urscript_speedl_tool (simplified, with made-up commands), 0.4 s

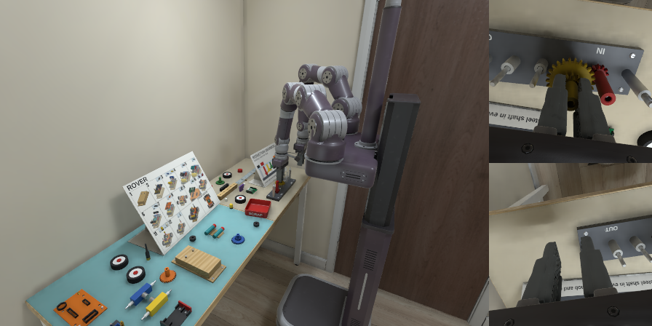R 325 559 1356, 0 100 0, -49 0 -87, 24. L 188 599 1226, 0 100 0, -55 0 -84, 13. Base. Camera 684, 0 38 92, 100 1 0

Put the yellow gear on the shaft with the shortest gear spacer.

right: speedl(in_tool([0.000, 0.000, 0.000, 0.00, 0.00, 0.00]), a=5)
right: rq_move(189)
left: speedl(in_tool([-0.002, 0.000, 0.066, 0.00, 0.00, 0.00]), a=5)
left: rq_move(255)
set_base([0.000, 0.000, 0.000])
